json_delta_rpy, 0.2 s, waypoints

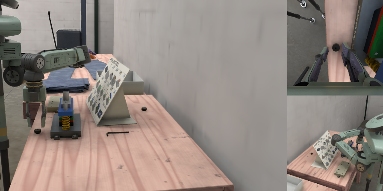R 177 -455 49, 0 0 -100, 92 -39 0, 40. Base. Camera -191 -1710 497, 56 79 -25, 82 -58 4

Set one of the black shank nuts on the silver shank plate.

{"arm": {"position": {"x": 1.2, "y": 0.1, "z": -4.6}, "rotation": {"roll": -0.3, "pitch": 0.1, "yaw": 0.0}}, "base": {"forward": -0.1, "left": -0.2, "turn_left": 0.0}}
